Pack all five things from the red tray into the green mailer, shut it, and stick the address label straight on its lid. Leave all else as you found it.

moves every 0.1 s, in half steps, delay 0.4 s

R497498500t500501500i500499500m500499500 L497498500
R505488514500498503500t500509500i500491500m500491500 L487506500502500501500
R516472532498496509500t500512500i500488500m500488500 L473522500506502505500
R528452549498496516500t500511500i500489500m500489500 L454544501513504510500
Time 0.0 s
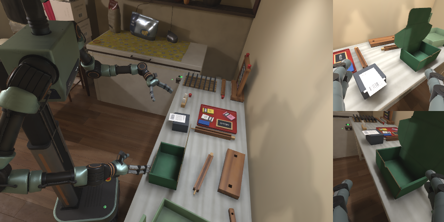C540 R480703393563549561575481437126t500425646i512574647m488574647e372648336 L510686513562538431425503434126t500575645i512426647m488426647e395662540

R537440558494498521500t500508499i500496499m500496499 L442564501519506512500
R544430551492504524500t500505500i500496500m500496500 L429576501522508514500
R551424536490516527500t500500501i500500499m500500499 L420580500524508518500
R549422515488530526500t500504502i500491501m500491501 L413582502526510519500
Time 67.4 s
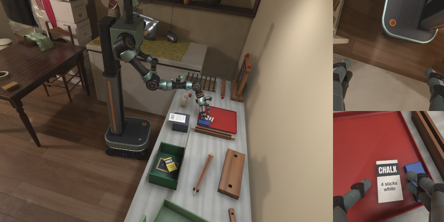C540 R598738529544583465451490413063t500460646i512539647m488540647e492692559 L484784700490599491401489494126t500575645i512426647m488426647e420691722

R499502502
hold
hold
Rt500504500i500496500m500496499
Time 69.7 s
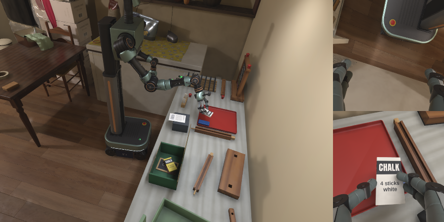C540 R589721522541582461444490418039t500471645i512522645m488533647e488694554 L484784700490599491401489494126t500575645i512426647m488426647e420691722

R418488426499524502500
R418488426500524500500
R420488427500524500500t500508498i500499500m500488498
R421488425500524500500
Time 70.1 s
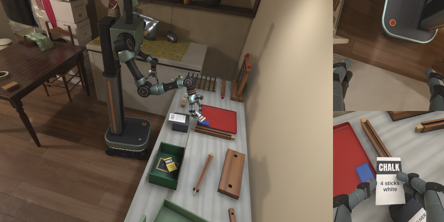C540 R572719506534582455430490429039t500471645i512522645m488533647e478698542 L484784700490599491401489494126t500575645i512426647m488426647e420691722

R422488424500524500500
R426490419499522502500
R431490415499520502500
R439492411500516500500
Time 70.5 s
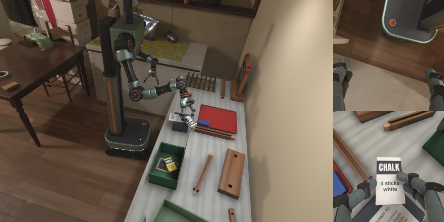C540 R555717490526582449419490443039t500471645i512522645m488533647e465697526 L484784700490599491401489494126t500575645i512426647m488426647e420691722

R444494408500514500500
R452494401500510500500
R460496397500508500500
R468498396
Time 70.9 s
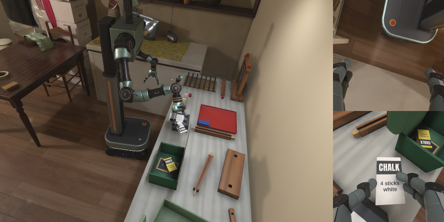C540 R539715473517582445411490456039t500471645i512521645m488533647e452687508 L484784699490599491401489494126t500575645i512426647m488426647e420691722

R474500395500502500500
R478498393
R482498401
R486498419
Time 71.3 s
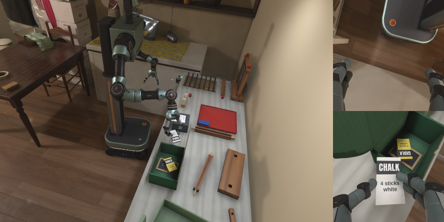C540 R529714452513582444407490464039t500471645i512521645m488533647e443671495 L484784699490599491401489494126t500575645i512426647m488426647e420691722

R489498444
R493498472
hold
hold
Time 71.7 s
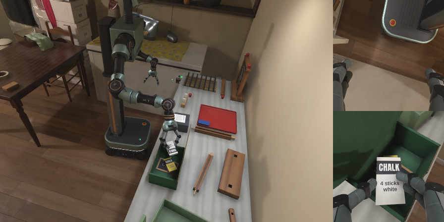C540 R524715430512582445407490465039t500471645i512521645m488533647e443664491 L484784699490599491401489494126t500575645i512426647m488426647e420691722

hold
hold
hold
hold
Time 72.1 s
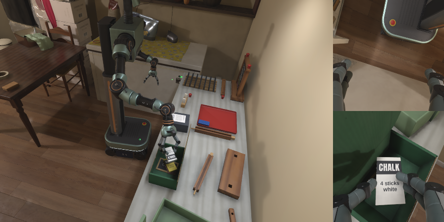C540 R523715422512582445407490465039t500471645i512521645m488533647e445664491 L484784699490599491401489494126t500575645i512426647m488426647e420691722

R499496504
hold
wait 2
R500516500
R502538494
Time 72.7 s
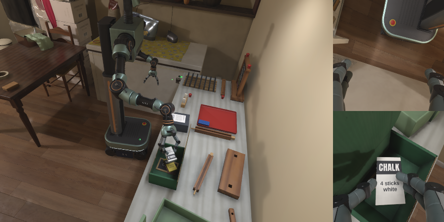C540 R523715422512582444407490465039t500471645i512521645m488533647e445665491 L484784699490599491401489494126t500575645i512426647m488426647e420691722

R502554491
R504554491501498498500
R502546494
R501534496
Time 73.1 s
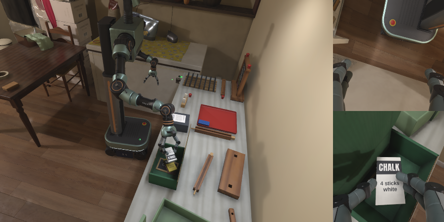C540 R523718422512582444407490464039t500471645i512521645m488533647e446665492 L484784699490599491401489494126t500575645i512426647m488426647e420691722

R498526499
R500522500
R500510500
R499502502
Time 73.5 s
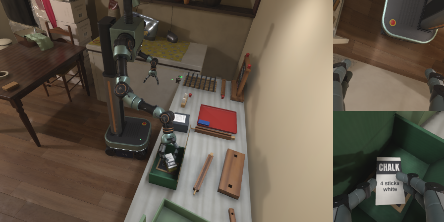C540 R524729420513583445407490464039t500471645i512521645m488533647e450672496 L484784699490599491401489494126t500575645i512426647m488426647e420691722

hold
hold
hold
R499496502
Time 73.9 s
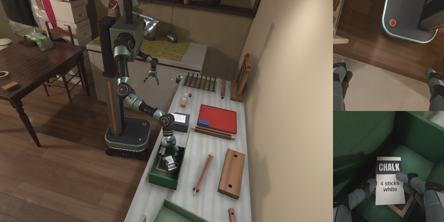C540 R525733419513583445407490464039t500471645i512521645m488533647e453674498 L484784699490599491401489494126t500575645i512426647m488426647e420691722

Rt500504499m500494499
Rt500499500m500499500
Rt500498500i500502500m500502500
Rt500497500i500503500m500503500
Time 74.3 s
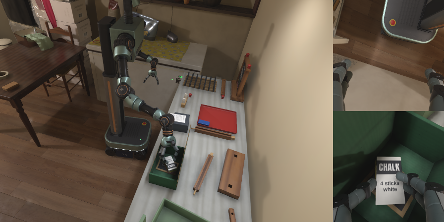C540 R524733420513583445407490464039t500471645i512521645m488533647e453674498 L484784699490599491401489494126t500575645i512426647m488426647e420691722

Rt500497500i500505500m500504500
Rt500493500i500513501m500507500
Rt500492500i500515501
Rm500502500
